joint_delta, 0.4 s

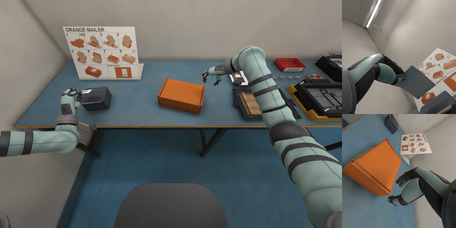R joints 55 35 -13 80 89 -93 -16, 638 -199 143, 22 -6 -97, 44 89 5, 39, tips 13 14 104, 17 65 105, 4 66 105. L joints 66 88 -105 119 91 105 -71, 519 395 180, 93 13 -34, -33 -6 -94, 0, tips 13 -34 104, 17 -43 105, 3 -44 105. Torso joints 204. Base. Head 0 46. Camera 162 2 553, 56 0 -83, 0 -100 0

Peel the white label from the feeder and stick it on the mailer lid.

R498499500499498502498501t500500500m500499499 L567414528542541517383501t500494498i500504499m500502499 T501 B500500500
